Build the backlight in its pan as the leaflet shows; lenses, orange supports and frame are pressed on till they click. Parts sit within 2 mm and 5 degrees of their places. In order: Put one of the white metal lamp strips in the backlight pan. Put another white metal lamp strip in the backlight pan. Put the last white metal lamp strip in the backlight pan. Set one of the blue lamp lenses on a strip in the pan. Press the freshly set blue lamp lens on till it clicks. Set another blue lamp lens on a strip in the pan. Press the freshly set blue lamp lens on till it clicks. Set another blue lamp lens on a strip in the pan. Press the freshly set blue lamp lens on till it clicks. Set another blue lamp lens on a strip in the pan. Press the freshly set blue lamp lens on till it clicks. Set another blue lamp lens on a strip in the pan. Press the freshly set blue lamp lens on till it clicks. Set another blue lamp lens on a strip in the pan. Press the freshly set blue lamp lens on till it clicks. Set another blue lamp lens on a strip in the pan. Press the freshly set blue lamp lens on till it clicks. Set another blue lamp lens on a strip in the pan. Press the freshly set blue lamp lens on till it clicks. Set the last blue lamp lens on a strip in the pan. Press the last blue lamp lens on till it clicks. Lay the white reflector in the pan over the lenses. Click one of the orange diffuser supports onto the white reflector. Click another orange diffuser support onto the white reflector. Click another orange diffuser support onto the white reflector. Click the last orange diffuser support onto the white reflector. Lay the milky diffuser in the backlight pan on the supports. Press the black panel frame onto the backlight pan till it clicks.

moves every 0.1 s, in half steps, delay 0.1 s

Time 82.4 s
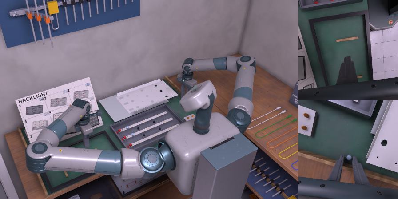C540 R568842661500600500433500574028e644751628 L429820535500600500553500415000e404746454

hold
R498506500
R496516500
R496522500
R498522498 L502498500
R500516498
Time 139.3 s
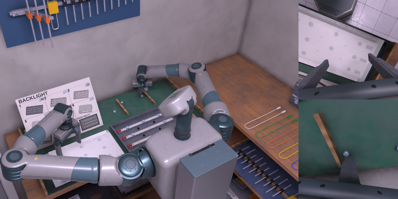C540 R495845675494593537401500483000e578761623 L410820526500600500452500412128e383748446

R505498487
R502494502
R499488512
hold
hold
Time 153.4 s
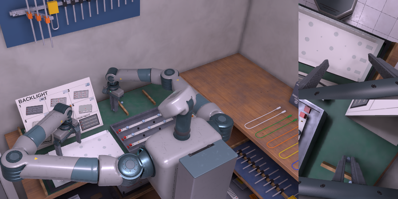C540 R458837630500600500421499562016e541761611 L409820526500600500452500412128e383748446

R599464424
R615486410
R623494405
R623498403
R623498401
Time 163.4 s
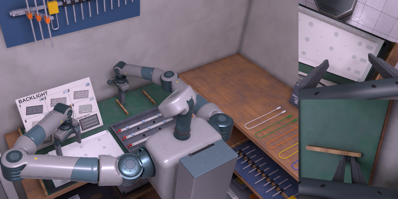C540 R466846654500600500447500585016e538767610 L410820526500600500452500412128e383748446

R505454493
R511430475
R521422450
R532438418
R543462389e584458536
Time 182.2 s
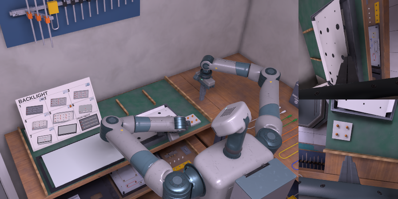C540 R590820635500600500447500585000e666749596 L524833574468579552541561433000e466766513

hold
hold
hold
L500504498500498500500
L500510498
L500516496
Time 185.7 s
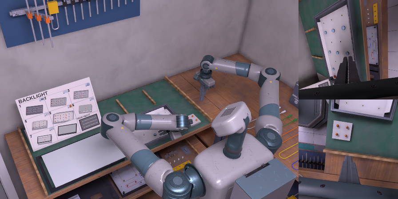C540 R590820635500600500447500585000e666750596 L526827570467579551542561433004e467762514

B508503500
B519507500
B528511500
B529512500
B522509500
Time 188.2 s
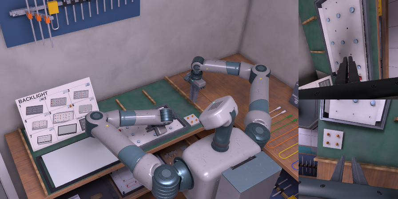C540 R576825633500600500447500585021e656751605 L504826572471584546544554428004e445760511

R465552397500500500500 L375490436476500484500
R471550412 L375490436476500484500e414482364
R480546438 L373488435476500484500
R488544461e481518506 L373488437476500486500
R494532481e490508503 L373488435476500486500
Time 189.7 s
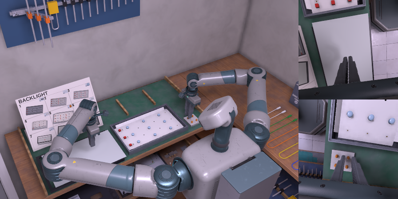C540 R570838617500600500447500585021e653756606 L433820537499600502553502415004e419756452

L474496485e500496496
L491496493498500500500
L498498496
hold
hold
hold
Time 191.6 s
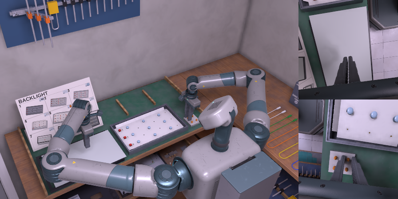C540 R570843617500600500447500585021e653759606 L430820536500600500553500415004e418756451

R502498498500500500479
hold
hold
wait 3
R500486498
R500472498
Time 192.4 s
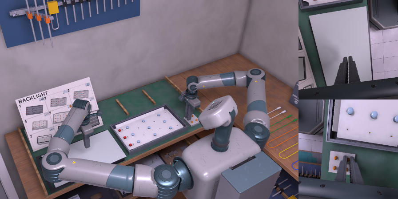C540 R570843617500600500447500585009e653759606 L430820536500600500553500415004e418756451

R493450495
R481438488
R449446473
R417466456e415474513
R392484443e389484515 Le501500508
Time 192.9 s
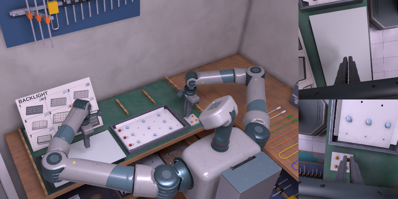C540 R564834614500600500447500585009e648754607 L430820535500600500553500415004e418756451

R381494438e375488513
R377496434
R377498434
R379498436
R387502439
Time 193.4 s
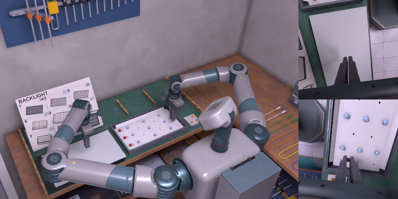C540 R540833602501600500447500585009e623752608 L429820535500600500553500415004e419756451

R409514451
R434528463
R462538478
R481540488
R493528495
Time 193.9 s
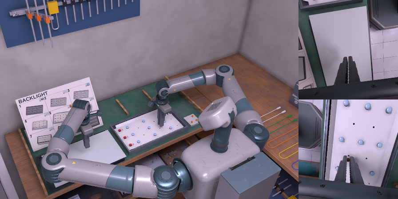C540 R526839595500600500447500585009e609756607 L429820535500600500553500415004e419756451

R500516498
hold
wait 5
R504498500
hold
hold
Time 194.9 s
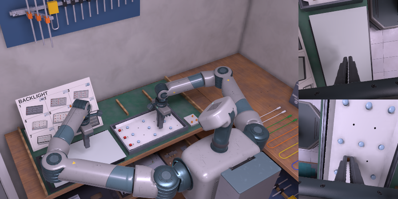C540 R526841595500600500447500585009e609757607 L429820535500600500553500415004e419756451

R504502502
R504508504
R504512504
R504512502
R504508500
R504506500
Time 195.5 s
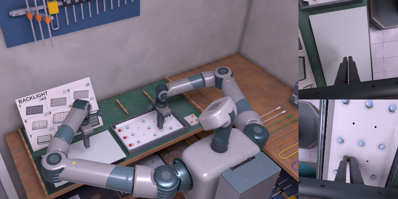C540 R526842595500600500447500585009e609758607 L429820535500600500553500415004e419756451

hold
hold
hold
R504510500
R504520500
hold
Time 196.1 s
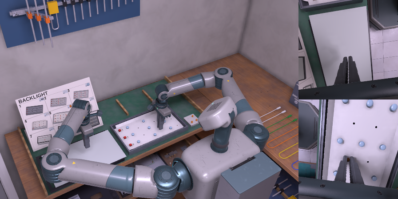C540 R526843595500600500447500585009e609759608 L429820535500600501553500415004e419756451

hold
R504512502
R504504502
R504498502 L502498502
R504492502
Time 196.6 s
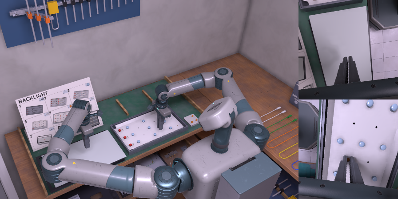C540 R526843595500600500447500585009e609759608 L429820535500600500553500415004e419756451

hold
hold
hold
R504492500502500500512
hold
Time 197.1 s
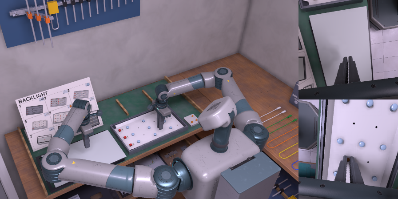C540 R526842595500600500447500585021e609759608 L429820536500600500553500415004e419756451

hold
hold
hold
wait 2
R504478500e496482498
R508458501e506472499
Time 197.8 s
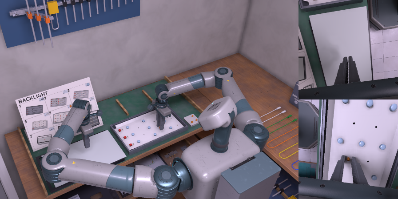C540 R527842595500600500447500585021e609758607 L429820536500600500553500415004e419756451

R533444509
R566446515
R601462526
R622478532
R636490534
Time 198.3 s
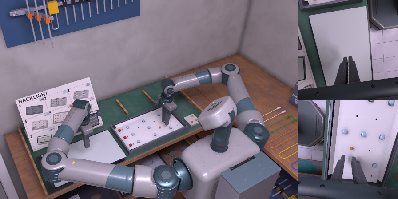C540 R539833599500600501447499585021e623753609 L429820535500600500553500415004e419755451

R640496536e634498494
R640498536
R638498534
R628502531
R609510527
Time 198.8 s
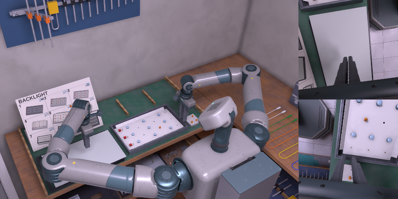C540 R568833606500600501447499585021e650753606 L430820535500600500553500415004e419756451

R576520518
R545530509
R521524504
R508516499
R504504500
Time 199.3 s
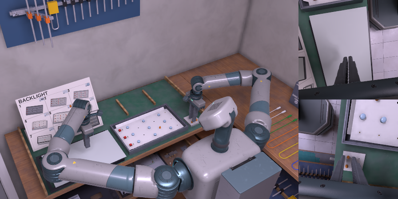C540 R575838609500600500447500585021e659756604 L429820536500600500553500415004e419756451

hold
hold
hold
R500510498
R500522498
R500530496
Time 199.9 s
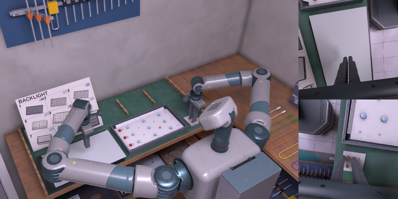C540 R575840608500600500447500585021e659757604 L430820536500600500553500415004e419756451

R502530498
R502520498
hold
hold
hold
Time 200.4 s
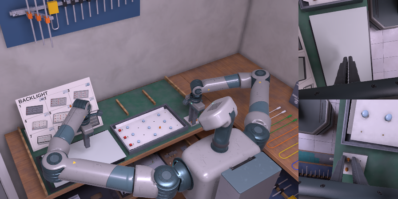C540 R575843608500600500447500585021e659759604 L430820536500600500553500415004e419756451

R500500498500500500479
hold
hold
hold
hold
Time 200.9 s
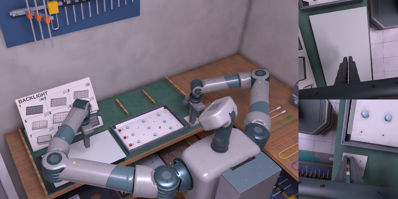C540 R575843608500600500447500585009e658759604 L430820536500600500553500415004e419756451

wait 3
R500500498
hold
hold
R500486498e496488500
R498470498
R484446500
R464434500
R426446500
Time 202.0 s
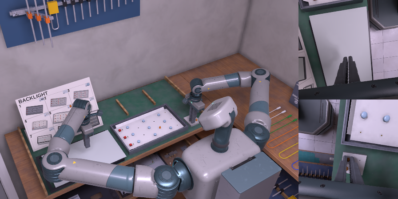C540 R573837608500600500447500585009e657755605 L430820536500600500553500415004e419756451

R390468501
R363486500
R351496499e347492518
R347498500
R347496500
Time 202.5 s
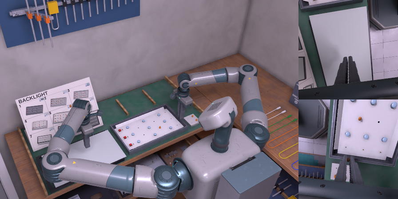C540 R548833609501600500447501585009e632753608 L429820536500600500553500415004e419756451

R349496499
R355500499
R377512498
R405526500
R442538500
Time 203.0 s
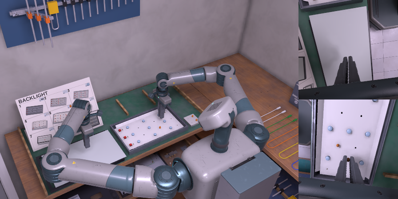C540 R523834609501600500447501585009e605755606 L429820536500600500553500415004e419756451

R470542501
R490532501
hold
hold
hold
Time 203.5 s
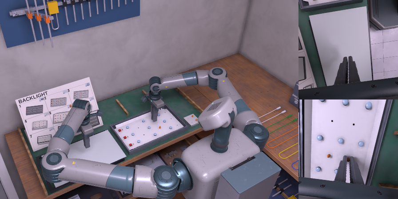C540 R517840609500600500447500585009e601758606 L429820536500600500553500415004e419756451

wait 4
R504498500
hold
hold
R504502500
R506508499
R506512499
R504514500
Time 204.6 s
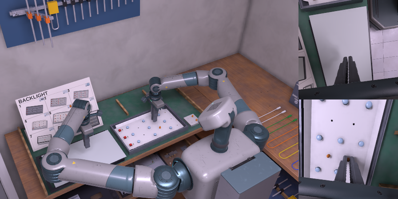C540 R518841609500600500447500585009e602759606 L429820535500600500553500415004e419756451

hold
hold
hold
hold
R504510500
R504520500
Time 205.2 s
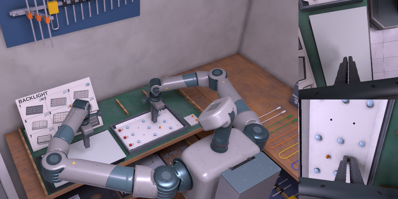C540 R518843609500600500447500585009e602760606 L429820535500600500553500415004e419756451

hold
hold
R504512500
R504504500
R504498500
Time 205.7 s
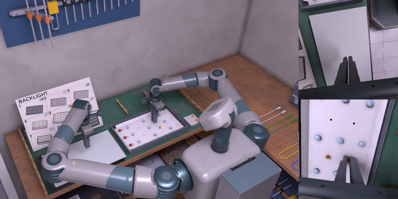C540 R518843609500600500447500585009e602760606 L429820535500600500553500415004e419756451

R504492500
hold
hold
hold
R504492500500500500512
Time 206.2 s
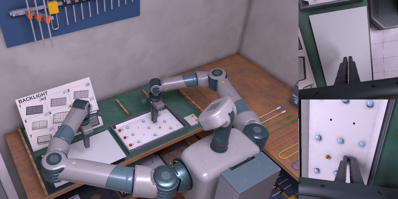C540 R518843609500600500447500585009e602760606 L429820536500600500553500415004e419756451

hold
hold
hold
hold
hold
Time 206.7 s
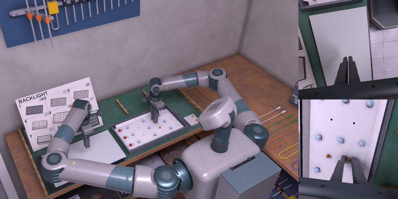C540 R518842610500600500447500585021e602760606 L429820536500600500553500415004e419756451

hold
hold
R504478498
R508458499
R535444506
R566446513e559466510
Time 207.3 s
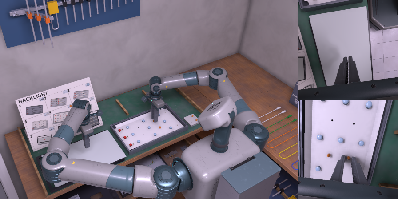C540 R519838609500600500447500585021e603757606 L429820536500600500553500415004e419756451

R601460520e596472514
R623478524e616484514
R635490526e628496511
R640496528e629498505
R641498526
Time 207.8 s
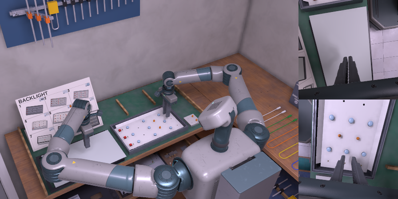C540 R541833614500600500447499585021e626753609 L430820536500600500553500415004e419755451

R641498526
R643498526
R640500528
R627504525
R608510519
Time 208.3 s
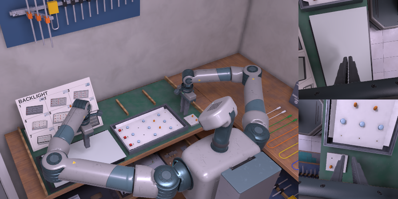C540 R570833620500600500447500585021e652754606 L430820536500600500553500415004e419756451

R576520512e563508484
R545528507
R520524502
hold
hold
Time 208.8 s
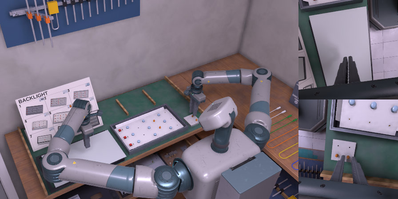C540 R577837622500600500447500585021e660756604 L430820536500600500553500415004e419756451

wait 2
R502498500
R502500500
R500510498
R500520498
R500528498
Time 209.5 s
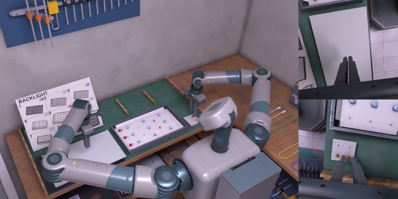C540 R578839622500600500447500585021e660757604 L430820536500600500553500415004e419756451

R500528498
R500520498
hold
hold
R502500498
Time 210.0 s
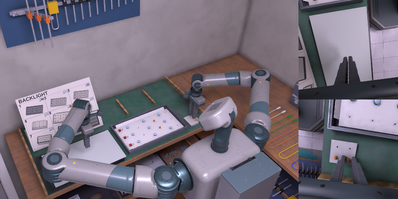C540 R577843622500600500447500585021e659759604 L430820536500600500553500415004e419756451

R502500498500500500479
hold
hold
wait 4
R502486500
R502472498
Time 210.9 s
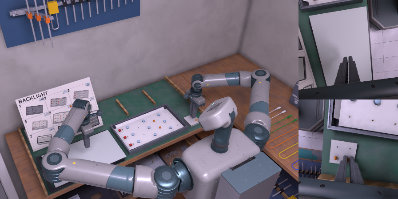C540 R577843622500600500447500585009e659759604 L430820536500600500553500415004e419756451

R493448495
R480436486
R447446469
R415466450e422480520
R389484439e394482523
